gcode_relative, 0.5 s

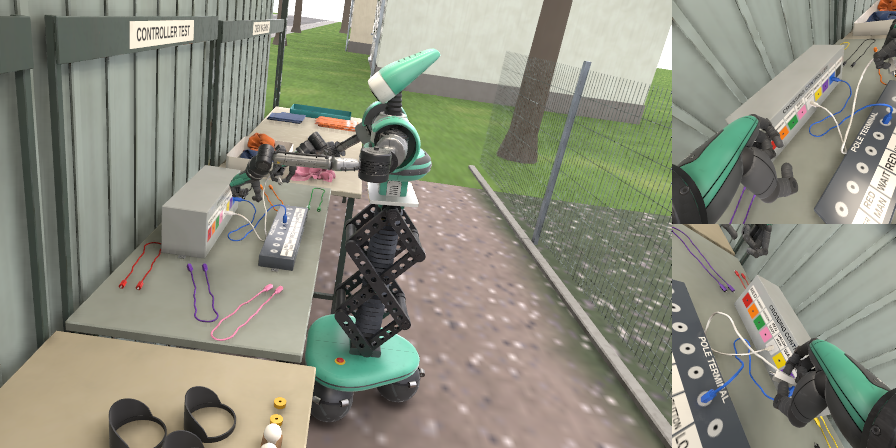R 426 96 1010, 28 -1 -96, 81 53 23, 2, tips 18 35 106, 18 58 107, 6 45 62, -10 42 56, -22 42 51. L 486 410 1040, -16 -26 -95, -87 50 1, 15, tips 17 -26 106, 17 -68 108, 6 -44 74, -10 -40 66, -21 -39 59. Base. Camera 249 2080 1646, -3 -93 -36, -99 -2 13

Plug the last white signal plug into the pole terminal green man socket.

T1 G91 G1 X-18.6 Y-27.7 Z-2.6 A-18.1 B-17.5 C14.8 S0.0
T2 G91 G1 X0.0 Y0.0 Z0.0 A0.0 B0.0 C0.0 S14.4
